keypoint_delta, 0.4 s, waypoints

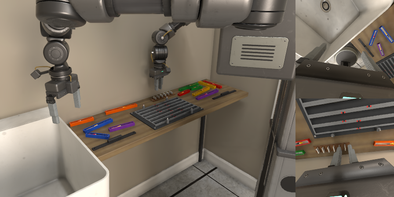R 51 511 1302, -4 100 6, -73 1 -68, 21. L -281 372 739, 0 100 0, 33 0 94, 110. Base. Camera 597, -1 41 91, 100 2 0

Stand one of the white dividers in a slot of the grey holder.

R504543546496500498498499510 L500500500 B500500500
